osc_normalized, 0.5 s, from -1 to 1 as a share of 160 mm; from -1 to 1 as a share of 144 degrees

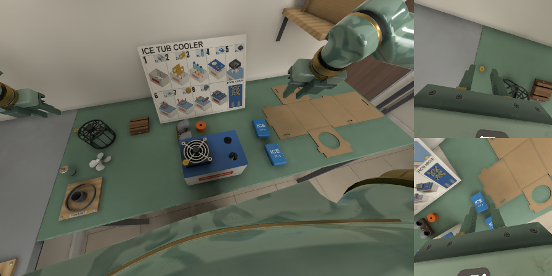R 405 -381 214, 31 -12 -94, -39 -92 -1, 30. L 646 449 126, 37 -1 -93, -1 -100 1, 36. Base. Camera 147 -19 519, 50 -15 -85, -28 -96 0

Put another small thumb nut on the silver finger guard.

[0.000, 0.000, 0.000, 0.000, 0.000, 0.000, 0.46, -0.038, -0.046, -0.467, 0.000, 0.000, 0.000, 0.35, 0.000, 0.000, 0.000]
